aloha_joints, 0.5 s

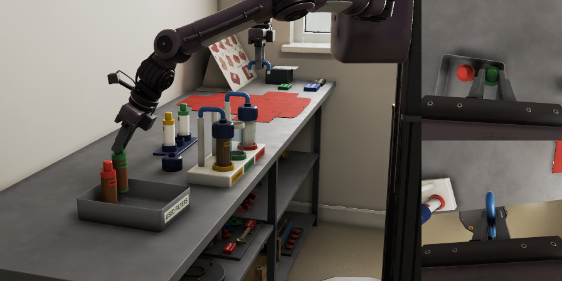R joints 135 63 -129 138 -78 14 -3, 339 -243 252, 1 0 -100, -31 -95 0, 11. L joints 98 47 -125 70 -34 8 -75, 686 350 150, 48 -13 -87, -26 -97 0, 21. Torso joints 750. Base. Camera 375 1831 582, 6 -96 -27, -100 -6 -1
[1.711, 0.827, -2.174, 1.214, -0.602, 0.146, -1.312, 0.19, 2.359, 1.098, -2.252, 2.402, -1.354, 0.243, -0.047, 0.10, 0.750, 0.000, 0.000, 0.000]

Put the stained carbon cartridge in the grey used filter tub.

[1.639, 0.803, -2.172, 1.167, -0.547, 0.142, -1.316, 0.15, 2.359, 1.097, -2.253, 2.402, -1.354, 0.243, -0.047, 0.00, 0.750, 0.000, 0.000, 0.000]
